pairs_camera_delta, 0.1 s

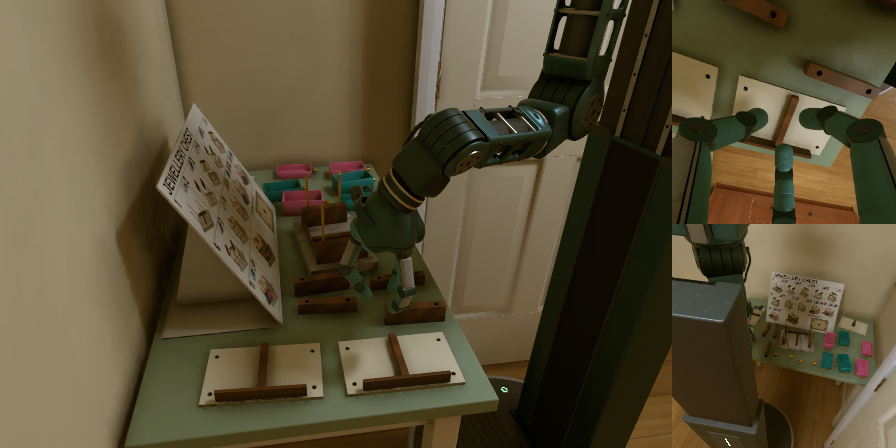R 71 101 695, 1 87 49, 100 3 -9, 34, tips 0 -26 152, 22 13 153, -22 13 152. Base. Camera 1331, -1 -87 -49

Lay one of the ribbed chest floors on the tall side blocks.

position x=+23 y=+35 z=-13 rotation rx=-0.6 ry=-8.7 rz=-4.9 grip=-1 thumb thumb_x=+0 thumb_y=+0 thumb_z=+0 index index_x=-1 index_y=+0 index_z=-1 middle middle_x=+0 middle_y=+0 middle_z=+0 | base forward=+0 left=+0 turn_left=+0.0
